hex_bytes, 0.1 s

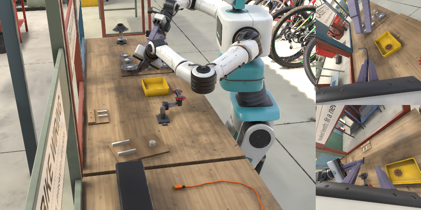R -56 559 1829, -43 69 -59, 16 69 70, 60. L -99 618 1731, -33 61 71, 86 50 -3, 4. Base. Camera 799, -1 42 91, 100 2 0

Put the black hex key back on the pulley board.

7B68B47646E983F8637F96BF8147597F57387AEFFF800800800
